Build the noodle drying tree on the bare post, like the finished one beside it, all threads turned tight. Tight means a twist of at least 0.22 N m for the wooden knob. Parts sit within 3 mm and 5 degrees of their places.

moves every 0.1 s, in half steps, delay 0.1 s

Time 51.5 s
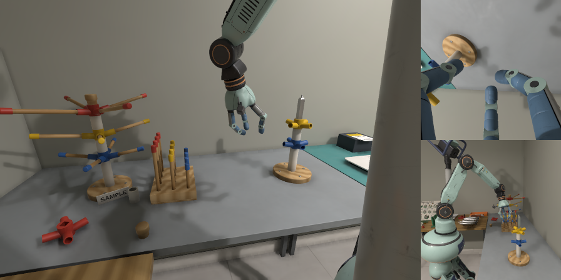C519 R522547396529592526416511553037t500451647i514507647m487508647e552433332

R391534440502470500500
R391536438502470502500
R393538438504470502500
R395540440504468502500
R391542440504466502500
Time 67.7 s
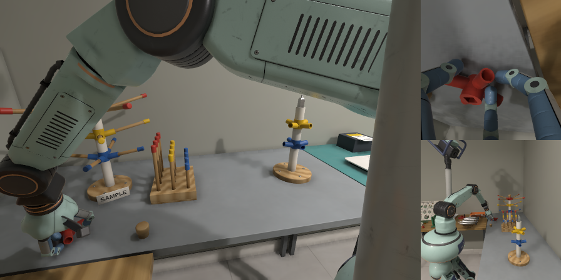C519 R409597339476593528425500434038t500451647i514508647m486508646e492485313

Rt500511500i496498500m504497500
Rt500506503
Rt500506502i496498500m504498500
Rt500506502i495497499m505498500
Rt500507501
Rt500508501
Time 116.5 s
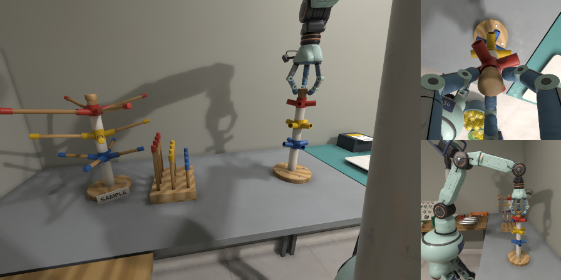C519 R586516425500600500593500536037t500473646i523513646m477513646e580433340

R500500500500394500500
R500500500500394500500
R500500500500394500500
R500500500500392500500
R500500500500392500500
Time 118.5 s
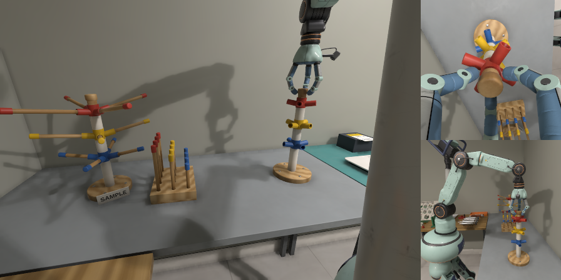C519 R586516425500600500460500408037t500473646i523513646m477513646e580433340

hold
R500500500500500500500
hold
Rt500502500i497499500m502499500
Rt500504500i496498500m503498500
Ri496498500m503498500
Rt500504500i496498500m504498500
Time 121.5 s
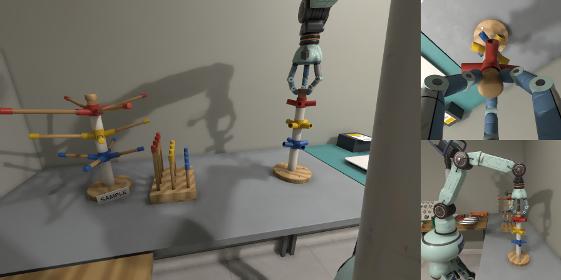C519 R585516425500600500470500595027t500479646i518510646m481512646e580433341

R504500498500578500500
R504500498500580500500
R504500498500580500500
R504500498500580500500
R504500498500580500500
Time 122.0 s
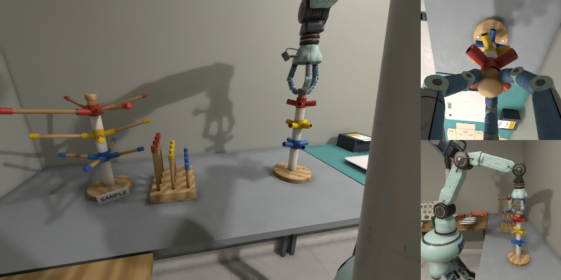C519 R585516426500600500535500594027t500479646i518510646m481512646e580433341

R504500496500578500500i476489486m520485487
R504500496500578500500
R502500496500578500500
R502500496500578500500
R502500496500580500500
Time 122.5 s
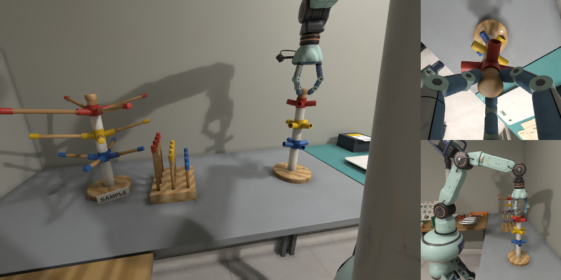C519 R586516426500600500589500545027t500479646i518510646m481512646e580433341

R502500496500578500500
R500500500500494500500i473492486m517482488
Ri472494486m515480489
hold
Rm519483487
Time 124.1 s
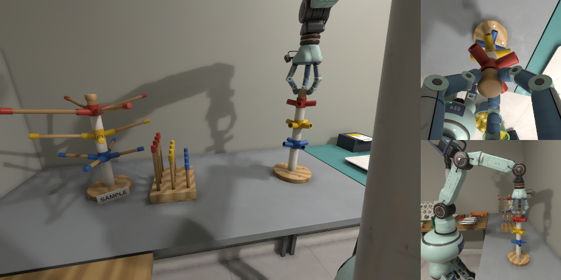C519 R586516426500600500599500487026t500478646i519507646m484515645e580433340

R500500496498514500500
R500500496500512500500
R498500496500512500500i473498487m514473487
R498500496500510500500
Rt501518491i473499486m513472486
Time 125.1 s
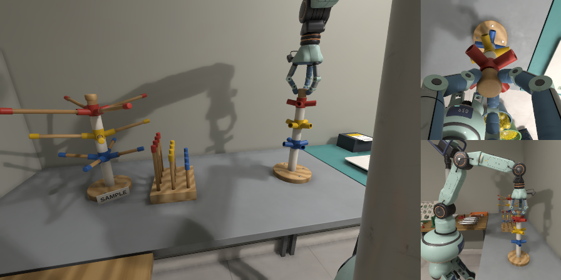C519 R586516426500600501598500480026t500478646i516510645m483514646e580433341

hold
Rt501519491i484488490m515478487
Rt500519491i493481494m519493491
Ri495476493m516509498
Rt500518491i495472492m513515501
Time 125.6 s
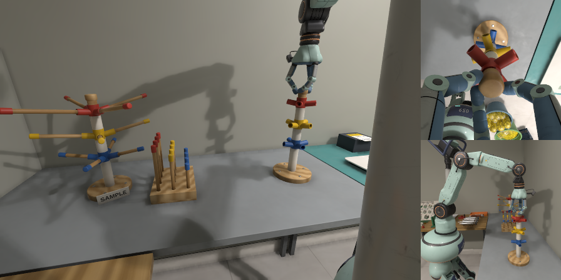C519 R585516426500600501598500480026t500480645i505521642m483489639e580433340

R502500500500500500500i496469491m514517501
Ri496467490m515518500
Rt500518490i496465488m516520499
Rt500519490i496464488m517522499
Rt500512494i494479493m508510500
Rt500502499i499496499m501502500
Rt500498500i501500500m498500500
Rt500496500i503501500m497502500
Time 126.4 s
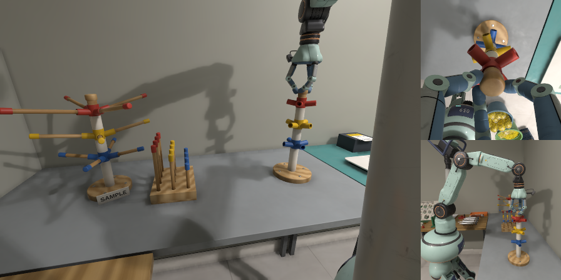C519 R585516425500600501598500479027t500479645i506522643m483489640e580433340

Rt500492500i510502501m491509502
Rt500491501i514500503m491520506
Rt500494501i514497503m489522506
Rt500498501i510495502m495519504
R500492500i506494501m500510502
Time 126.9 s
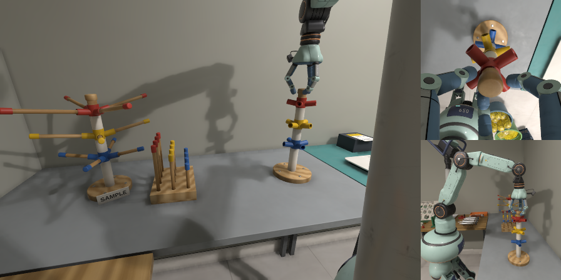C519 R586516426500600501598500479045t500469646i522520646m471511646e580433340

R500474498498502500500i504495501m503504501
R498460498498502502500
R490458499500496504500
R472466503502486508500
R444484505501472518500
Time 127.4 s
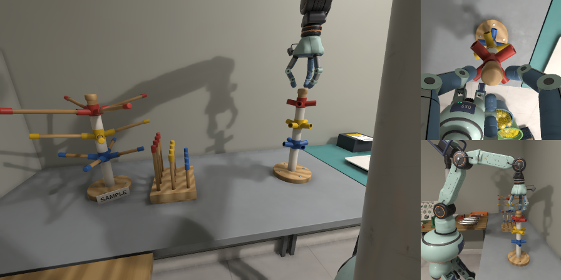C519 R583507426497600500599503483044t500470646i526515647m474515647e580432339

R420508504503460528500
R404528505502450536500
R400542505504444538500
R398558505506444542500
R396568502508446544500
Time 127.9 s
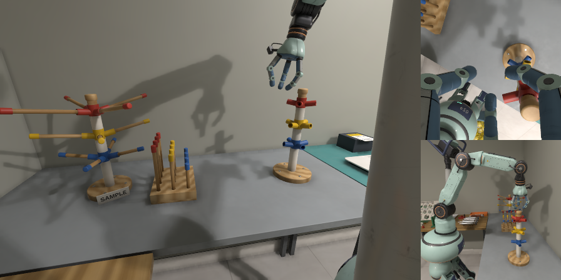C519 R560513427470595496592530524044t500470646i526515647m474515647e577436345

R394578504512446545500
R394582504516450543500
R394586502518454543500
R394586500522460541500
R394588496524462541500
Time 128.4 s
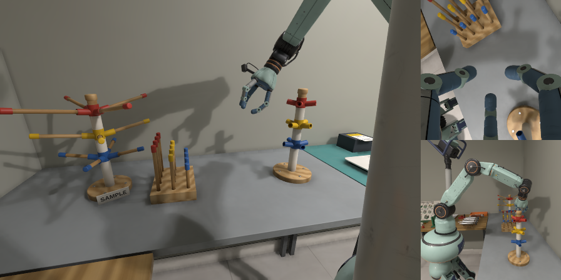C519 R530534427440578485554553565044t500470646i526515647m474515647e572448359

R394588492526464541500
R397592486530466544500
R405590481534470546500
R417590474535472550500
R435588473537476552500
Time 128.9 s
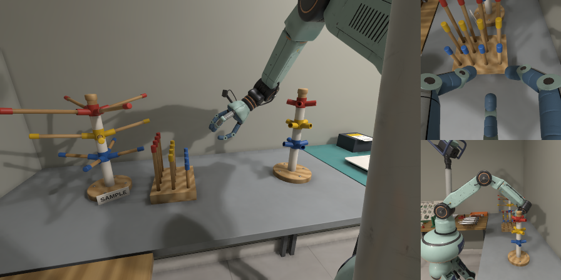C519 R502557423418554480508544589044t500470646i526515647m474515647e564468372

R457582474539484554500
R477572479539492554500
R495558484537498548500
R497544488532502540500
R486526491517504523500
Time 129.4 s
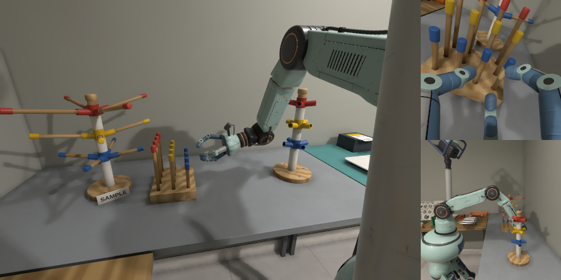C519 R493576417402515485485504599044t500470646i526515647m474515647e563492381

R478514495506502508500
R486504497502500502500
hold
hold
Rt500502500i494496501m507497501
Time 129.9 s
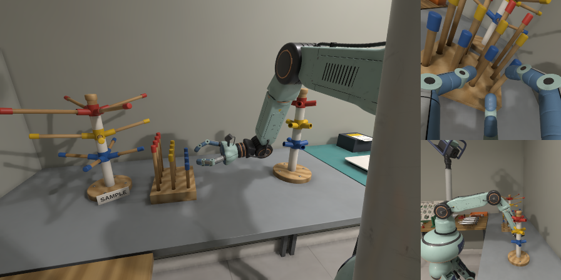C519 R490578417402512486486501599044t500470646i526515647m474515647e561495382

hold
Ri494496501m506496501
Ri493496501m506496501
Ri493496500m507496500
Ri492496499m508496499
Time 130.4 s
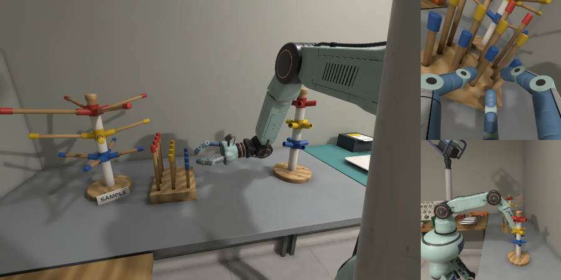C519 R490578417402512486486501599029t500472646i517510648m483510648e561495382

Ri491495498m509495498
hold
hold
hold
hold
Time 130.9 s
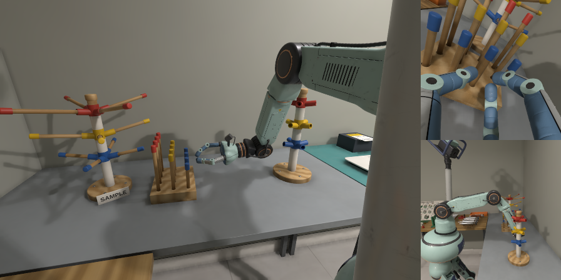C519 R490578417402512486486501599016t500472646i509505647m491505646e561495382

R484502497
R468506494
R460508492
R460506492
R468504494
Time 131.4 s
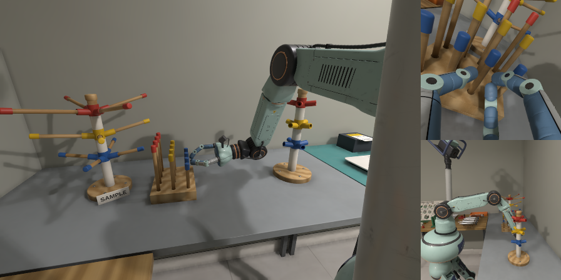C519 R482579415402512486486501599016t500472646i508505646m492505646e556496381

R478504497
R488502497
R496500500
hold
hold
Rt500502501
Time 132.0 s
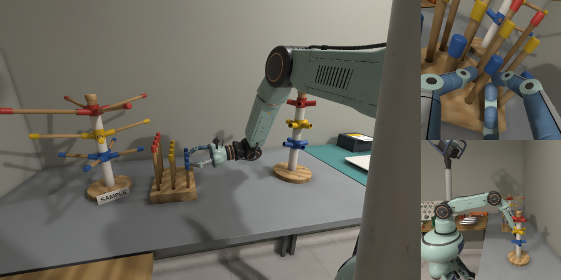C519 R479579415402512486486501599016t500472646i508505646m492505646e554497380

hold
Rt500502501
Rt500503501
hold
Rt500503501
Rt500503501
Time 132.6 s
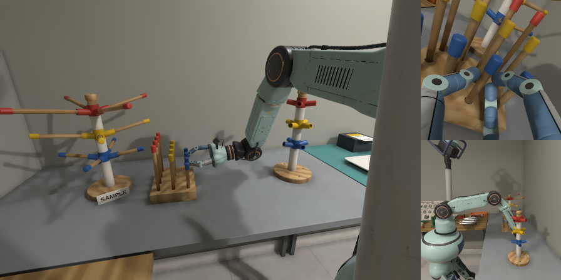C519 R479579415402512486486501599013t500476648i508505646m492505646e554497380

Rt500504500
Rt500505499
Rt500505499
Rt500505499
Rt500504500
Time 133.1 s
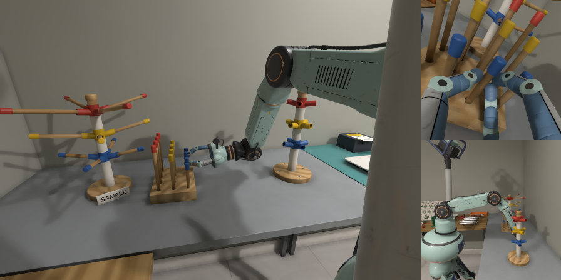C519 R479579415402512486486501599011t500480648i508506647m492505646e554497380

Rt500504500i501498500m500499501
Rt500505499i501497500
R500496500t500507498i501495500
R500478498t500509496m500498499
R500458496
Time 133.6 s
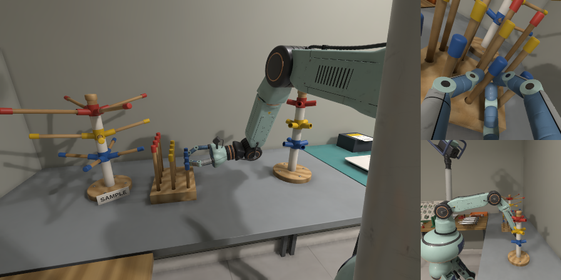C519 R479579414402512486486501599010t500482649i509506647m491506648e554495380

R502448496500498498500
R506448496500496494500t500508497i500498499m500498499
R526458499495490480500t500509496m499497499
R548468501490482463500m499495499
R572476506491478449500t500510496m500495499
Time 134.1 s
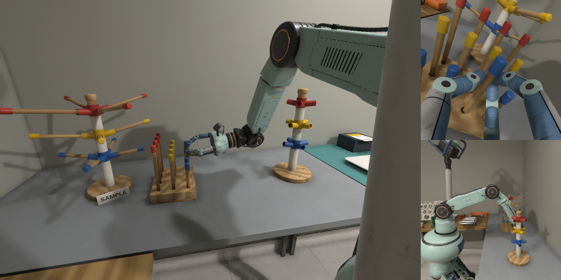C519 R483566414404522480481505598010t500484648i509508647m492507647e558480376

R589478513493474440500i500497499m501494499
R601476515498476434500t500509496m502494499
R607474518500478430500
R609476518502480428500
R611482518502482428500
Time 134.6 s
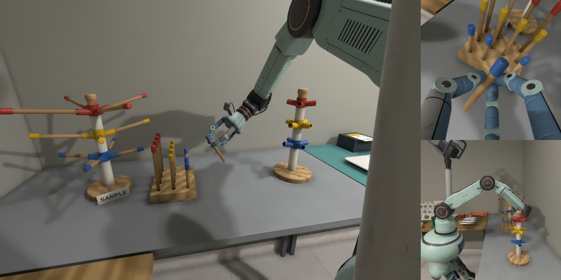C519 R510561417438568462470524592010t500484648i509508647m492507647e563466371

R609486516502486428500
R607492514504486428500
R600498511503488438500
R591502513503490448500
R574510510502494468500
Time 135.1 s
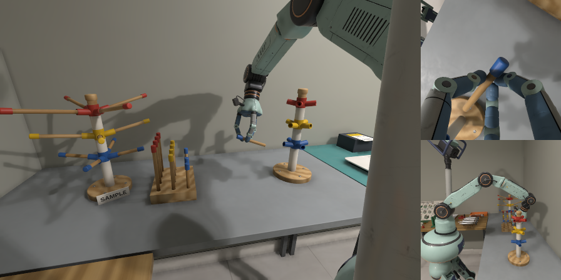C519 R543559421496592460479539590010t500485648i509508647m492507647e562464369

R550516507501496486500
R526514501
R508506500
hold
hold
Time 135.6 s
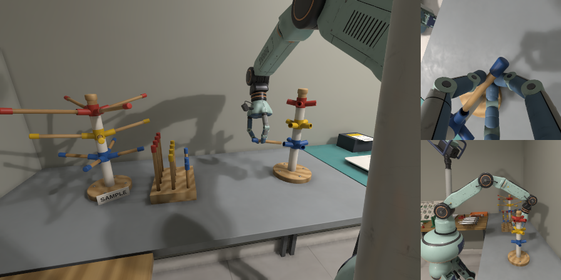C519 R550561422503592460480539590010t500485648i509508647m492507647e564465370

R506504498500496502500
R512506499500494504500
R512504501
R512502503
R514502503
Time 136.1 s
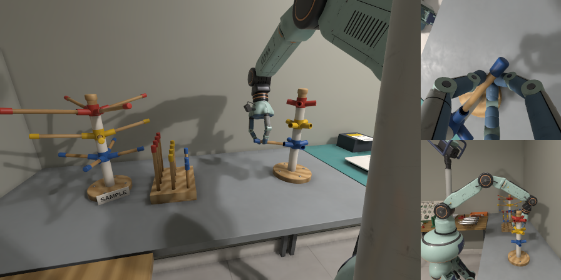C519 R553562422502592460477539589010t500485648i509508647m492507647e565465370

R516504503
R522504503
R528504503
R528504505
R524506505
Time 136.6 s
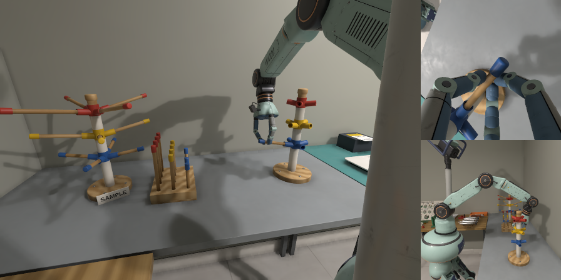C519 R558563423502592460477539589010t500485648i509508647m492507647e568465371

R514504503
hold
hold
Rt500497499i499495499m499497499
Ri498494498
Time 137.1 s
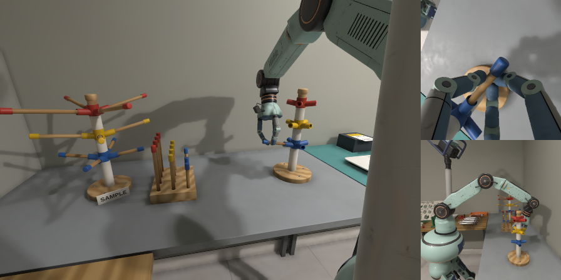C519 R561564423502592460477539589010t500484648i509508647m492507647e569465372

Rt500497499i498494498m500498499
Rt500497499i498494498
Rt500497499
Rt500497499i499496499
Rt500496499i499497500
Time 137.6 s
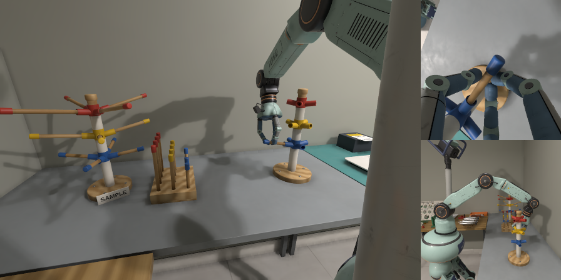C519 R561564423502592460477539589012t500477646i508503646m492505647e569465372

Rt500494500i499499500
Rt500493501i499500500
Ri499501499
Rt500498501i500502499
hold
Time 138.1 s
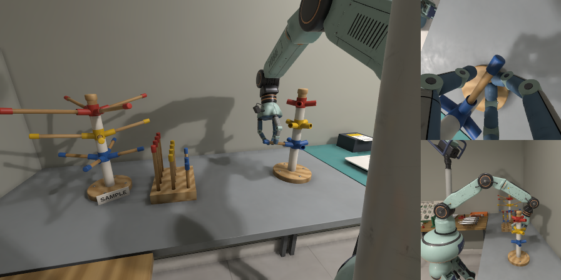C519 R561564423502592460477539589017t500470647i508505646m492505647e569465372

R500498502i501502500
R499484510i501500500
R497470518
R491462522500500502500i500499500
R481460523500500508500t500501499
R453468520497502522500
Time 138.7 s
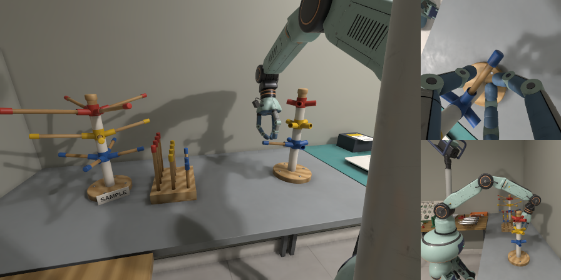C519 R558556428500592460476539589017t500470647i509506646m492505647e568466372

R423482516494502538500
R405502513491504552500t500501500
R397520509489506563500
R394538504488508565500
R390548504489508563500
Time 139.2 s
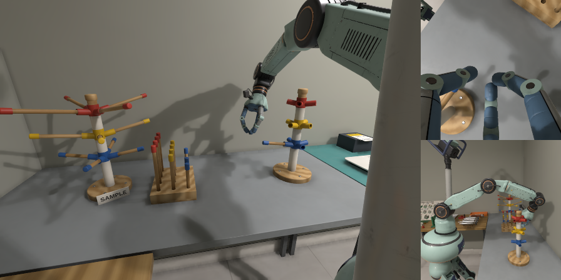C519 R535556431462580454464532587016t500471647i509506646m492505647e568479378

R386554502493506560500
R386558498495506556500
R386558492497508554500
R390560490497510556500
R418552496499516558500
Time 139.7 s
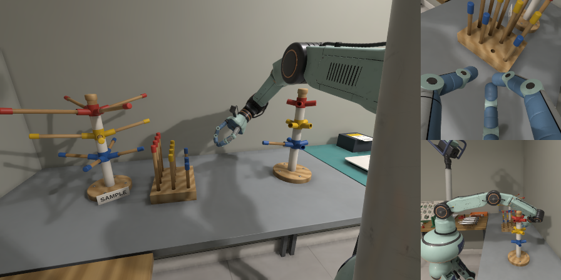C519 R503570430425547454456516588016t500472647i509506646m492505647e563502383

R448544501499522558500
R476528507500522546500
R486520505500518530500
R476512497501512516500
R468508490
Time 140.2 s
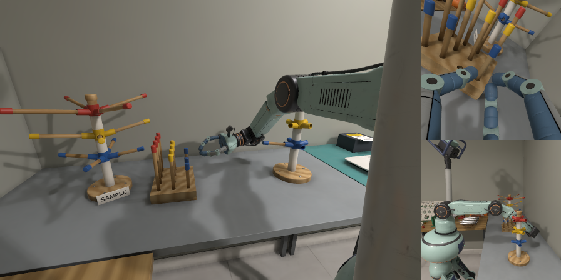C519 R492577431406513467467500594016t500472647i508506646m492505647e562515384

R478504493
R492502498
hold
hold
R484502495
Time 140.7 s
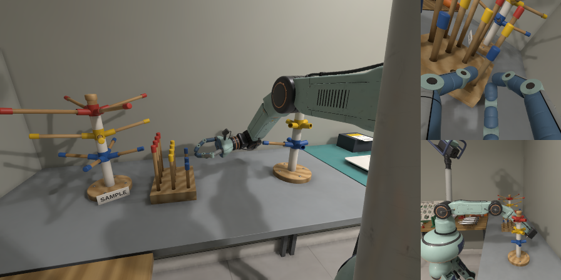C519 R488578430406512469468500595016t500472647i508506646m492505647e560514383

R468504490
R461506486498500498500
R461506486
R467504488
R478504493
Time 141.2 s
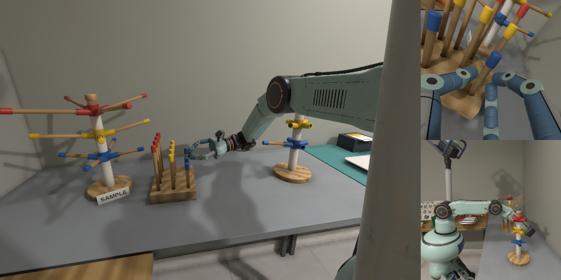C519 R479579426406513468468501595016t500472647i508506646m492505647e555514382

R490504497
hold
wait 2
Rt500502501
hold
Rt500502501
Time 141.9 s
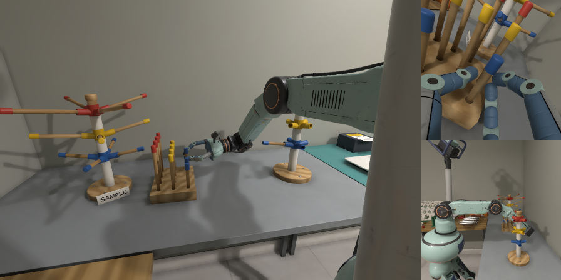C519 R477579426406513469468501595015t500473647i508506646m492505647e554515382

Rt500503501
hold
Rt500503501
Rt500504500
Rt500504500
Rt500505499
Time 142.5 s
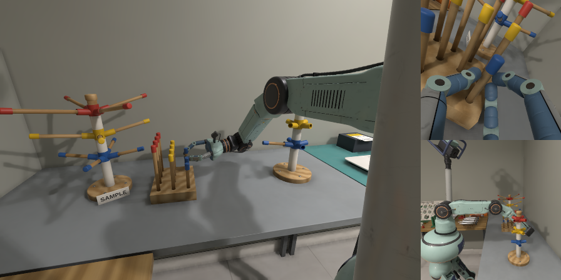C519 R477579426406513469468501595012t500478649i508506646m492505647e554515382

Rt500505499
Rt500505499
Ri500498500
Rt500505499i499496500
Rt500505499i500495500
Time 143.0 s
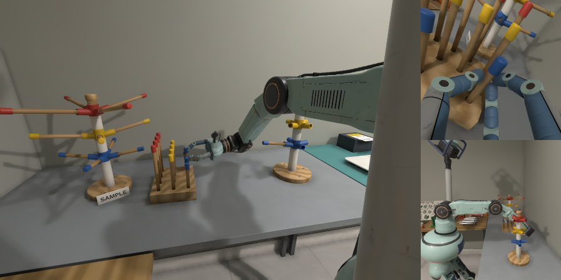C519 R477579426406513469468501595010t500481649i508506646m492506647e554515382

R500496500t500506499i500495500
R500478498t500507498m500499500
R500458496t500509497i500495499
R502448498
R508448500498500498500
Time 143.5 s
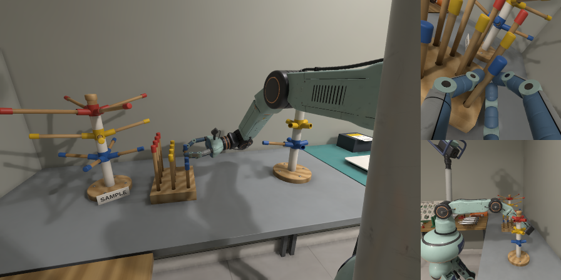C519 R477573426406513469469501595010t500482649i509506648m492506647e554507382

R529450516489502487500
R552456533479506475500
R578462548472508460500
R593468557467510448500
R601470561467514442500
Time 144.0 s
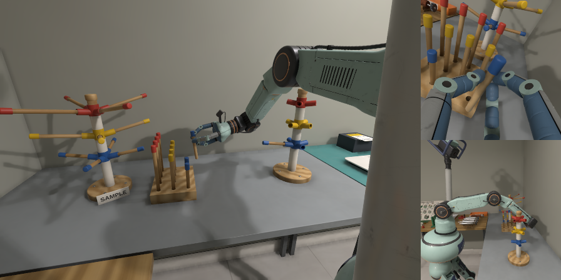C519 R491562434409529470476524594010t500483649i509506648m492507647e563494382

R603474560471518440500
R609476558475522443500
R615478554479526447500
R621480551483530451500
R622486543484532457500
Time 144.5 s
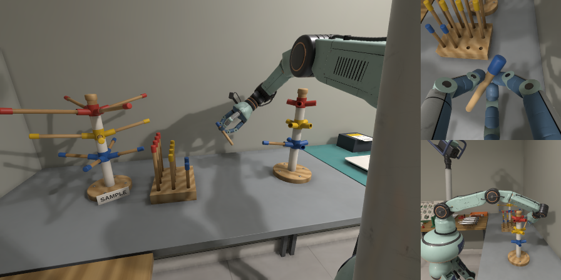C519 R522556450429565475515550585010t500483649i509506648m492507647e573490382

R622494537484534465500
R626500533484538469500
R627506529484544471500
R629510527482550471500
R617514524481554473500
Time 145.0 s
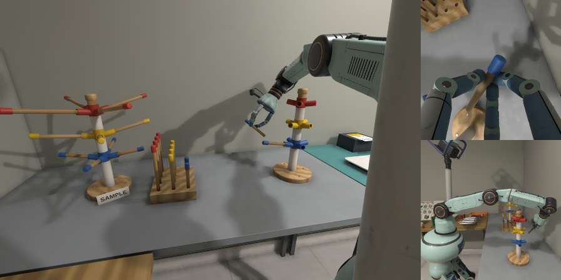C519 R557556459445582486559551563010t500483649i509506648m492507647e586491382

R605516524483558475500
R581514518487550477500
R560512509491540481500
R532514492497524490500
R515514479498510496500
